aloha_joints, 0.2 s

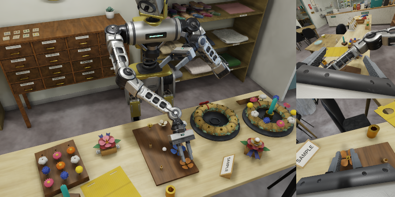R joints 73 1 -105 48 33 -41 -102, 676 -4 77, 76 8 -65, 10 -99 0, 27. L joints 44 27 -31 138 -124 69 -7, 387 -12 391, 47 -83 -29, -86 -36 -37, 110. Torso joints 465. Base. Camera 1310 -348 975, -76 19 -62, 24 97 0
[0.766, 0.471, -0.544, 2.400, -2.170, 1.213, -0.117, 1.00, 1.268, 0.026, -1.830, 0.846, 0.571, -0.716, -1.775, 0.25, 0.465, 0.000, 0.000, 0.000]

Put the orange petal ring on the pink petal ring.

[0.766, 0.471, -0.544, 2.400, -2.169, 1.212, -0.117, 1.00, 1.248, 0.014, -1.833, 0.814, 0.558, -0.695, -1.771, 0.25, 0.465, 0.000, 0.000, 0.000]
